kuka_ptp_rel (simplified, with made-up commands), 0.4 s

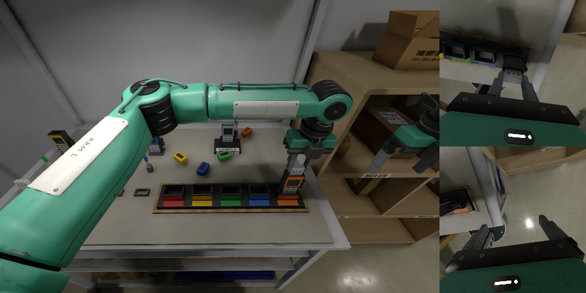R joints 113 78 -101 116 -81 99 -146, 471 -431 218, 0 0 -100, 7 -100 0, 110. L joints 96 -8 -88 80 96 -92 93, 495 -198 178, 0 0 -100, 8 -100 0, 37. Torso joints 613. Base. Camera 138 3 570, 74 5 -68, 7 -100 0

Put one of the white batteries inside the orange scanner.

L: PTP_REL {A1 -0.95, A2 0.27, A3 -0.53, A4 0.43, A5 -0.83, A6 0.95, A7 0.08}
L: GRIP(54.2)
